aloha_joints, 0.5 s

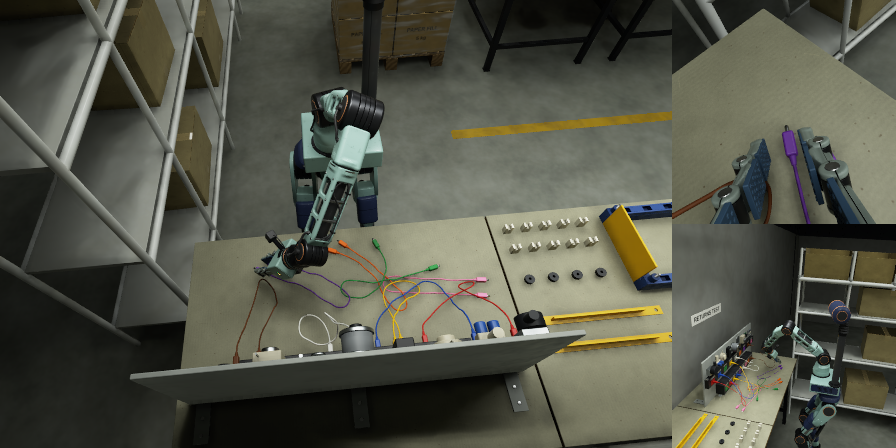R joints -14 47 -33 101 -19 51 120, 440 -249 70, -31 -56 -77, -88 48 0, 31. Torso joints 376. Base. Camera 993 -42 1164, -53 2 -85, 9 100 -3
[-0.247, 0.829, -0.578, 1.761, -0.325, 0.882, 2.096, 0.22, 0.376, 0.000, 0.000, 0.000]

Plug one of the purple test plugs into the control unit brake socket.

[-0.218, 0.912, -0.570, 1.772, -0.310, 0.794, 2.120, 0.20, 0.376, 0.000, 0.000, 0.000]
